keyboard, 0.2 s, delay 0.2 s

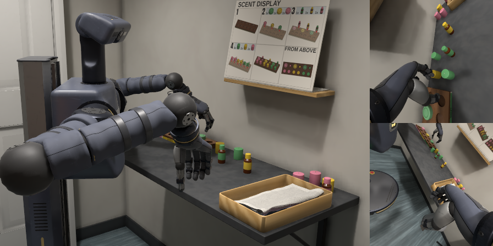R 9 369 929, 0 100 0, 32 0 95, 62, tips 15 9 125, 21 85 125, 4 85 126, -13 86 122, -27 88 109. L 67 427 1670, 7 97 23, -95 -1 30, 48, tips 15 -15 124, 24 -78 125, 6 -78 125, -10 -41 66, -21 -39 59. Base. Camera 1342, 0 24 97, 100 -1 0

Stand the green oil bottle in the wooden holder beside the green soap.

L> d15 f1 s22 q1 x1
